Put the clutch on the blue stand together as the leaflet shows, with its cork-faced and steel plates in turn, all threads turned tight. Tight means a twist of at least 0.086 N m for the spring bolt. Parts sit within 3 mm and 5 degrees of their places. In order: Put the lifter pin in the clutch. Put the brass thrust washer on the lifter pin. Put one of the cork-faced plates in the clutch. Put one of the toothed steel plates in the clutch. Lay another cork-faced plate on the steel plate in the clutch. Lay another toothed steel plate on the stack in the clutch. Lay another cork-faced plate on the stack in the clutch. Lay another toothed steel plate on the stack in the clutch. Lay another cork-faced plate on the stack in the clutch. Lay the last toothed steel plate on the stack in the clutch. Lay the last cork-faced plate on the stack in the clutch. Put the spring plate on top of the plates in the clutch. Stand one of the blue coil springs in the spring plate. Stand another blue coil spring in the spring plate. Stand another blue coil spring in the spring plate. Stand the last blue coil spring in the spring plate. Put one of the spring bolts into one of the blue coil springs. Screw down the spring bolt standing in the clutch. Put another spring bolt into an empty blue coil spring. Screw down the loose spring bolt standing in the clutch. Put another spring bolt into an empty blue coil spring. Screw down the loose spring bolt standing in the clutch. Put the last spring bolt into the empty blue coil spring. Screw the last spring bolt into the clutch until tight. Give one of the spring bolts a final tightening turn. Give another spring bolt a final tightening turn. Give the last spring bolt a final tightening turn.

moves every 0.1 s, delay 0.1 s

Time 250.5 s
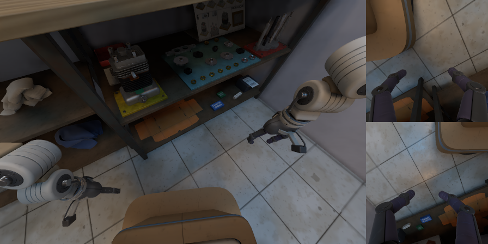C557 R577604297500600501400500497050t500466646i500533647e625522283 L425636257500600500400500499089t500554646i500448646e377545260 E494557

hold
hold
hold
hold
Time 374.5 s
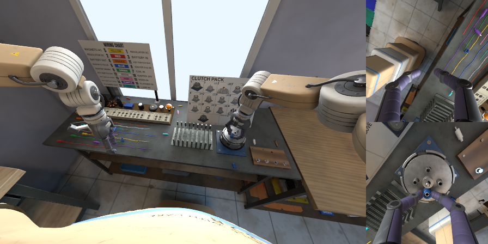C549 R568630341500600500560500420012t500486646i500515646e585536294 L434606312498599489462510592027t500522646i500478647e391516297 E508549

Rt500504499i500493498
Rt500501500i500499500
Rt500498500i500502500
Rt500496500i500504500
Ri500504500
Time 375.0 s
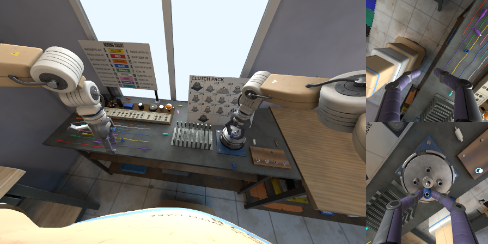C549 R568630341500600500560500420016t500484646i500517647e585536294 L434606312498599489462510592027t500522646i500478647e391516297 E508549

Rt500497500
Rt500498500
Rt500498500
R501493498
R501483498
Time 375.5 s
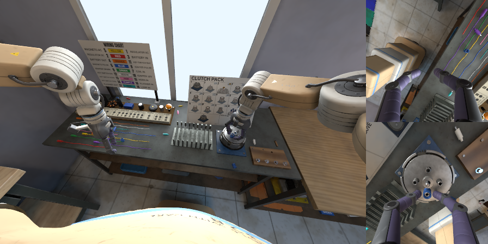C549 R568629341500600500560500420023t500480646i500520647e585535294 L433606311498599489462510592027t500522646i500478647e391516297 E508549

R502474490500496500500t500496500i500504500
R502470476500490500500
R503471463500483500500
R504475452499477500500i500502500
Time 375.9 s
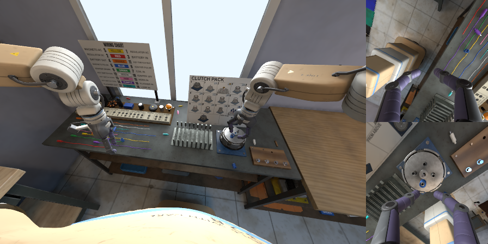C549 R568618333500600501571501430030t500476646i500523647e596525291 L434606311498599489462510592027t500522646i500478647e391516297 E508549

R504480450499476500500
R504482452499478500500e524480484
R503485461499482500500
R502489472498486500500
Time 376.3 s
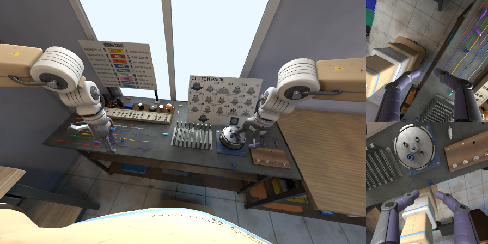C549 R570610315500600502589501455031t500476646i500524647e608517284 L433606312498599489462510592027t500522646i500478647e391516297 E508549

R502493482498491500500
R501497491
hold
hold
